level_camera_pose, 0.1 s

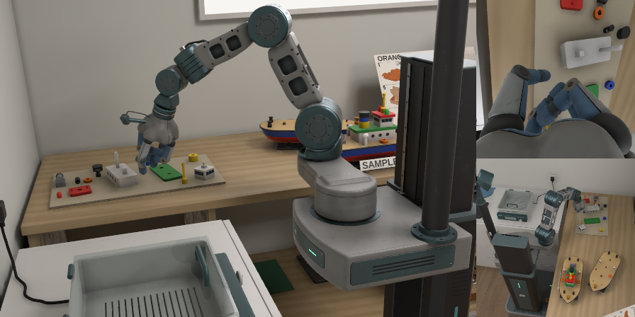R -270 484 1385, -35 93 14, 38 0 93, 33, tips 0 -26 157, -23 0 97, 0 26 157, 14 0 130. Base. Camera 557, -1 32 95, 100 4 0
R433621596465593514538500593033t500500500i500500500m500500500r500500500 B500500500

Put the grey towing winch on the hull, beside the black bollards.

R426618598464592513535500594033i499500501r503500497
